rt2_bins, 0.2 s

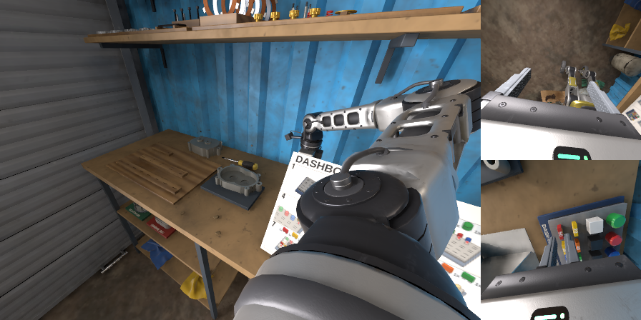R 173 -665 100, 0 0 -100, -1 -100 0, 16. L 340 300 354, 0 0 -100, 0 -100 0, 110. Base. Head -58 32. Camera 88 -76 507, 45 -72 -53, -85 -53 0

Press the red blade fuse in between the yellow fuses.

0 116 122 157 129 126 128 125 128 128 128 128 128 128 0 128 128 128 128 128
